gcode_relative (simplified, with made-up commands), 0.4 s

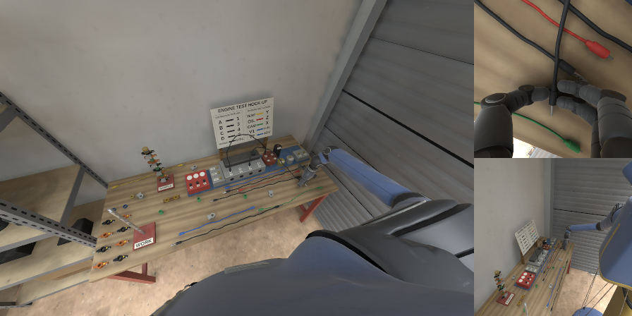R 577 -700 -5, 7 3 -100, 45 -89 1, 12, tips 0 -17 158, 15 16 160, -15 17 160. Base. Camera 128 -36 1011, 62 -21 -75, -33 -94 0

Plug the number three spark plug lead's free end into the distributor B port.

G91 G1 X0.0 Y0.0 Z0.0 A0.0 B0.0 C0.0 S6.2
M100 (thumb) 0.0 2.0 -1.5
M100 (index) 0.0 -3.0 -1.7
M100 (middle) 0.0 -2.7 -1.2
